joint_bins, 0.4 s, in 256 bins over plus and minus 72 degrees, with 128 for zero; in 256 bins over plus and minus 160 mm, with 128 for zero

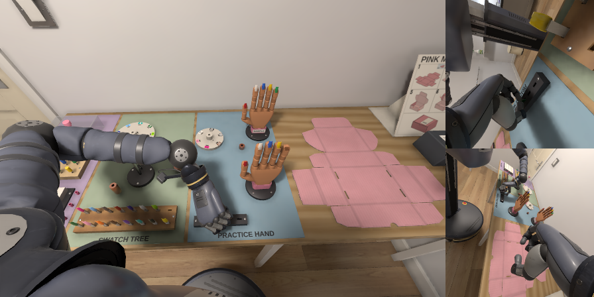R joints 118 78 -101 87 131 -95 -69, 440 -410 276, 0 0 -100, 8 100 0, 14, tips 17 26 106, 17 67 108, 7 44 74, -10 40 66, -21 39 59. L joints 63 57 -91 126 110 -54 -120, 298 81 22, 20 -53 -82, 93 36 0, 0, tips 17 -37 106, 19 -52 108, 6 -43 72, -10 -40 64, -22 -39 58. Torso joints 646. Base. Head 19 50. Camera 123 25 551, 61 21 -77, 32 -95 0

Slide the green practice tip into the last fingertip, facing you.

128 128 128 128 128 128 128 37 128 128 128 128 128 128 128 128 128 128 128 128 128 128 128 129 128 129 129 129 127 129 1 128 128 128 128 128 128 128 128 128 128 128 128 128 128 128 128 128 128 128 128 128
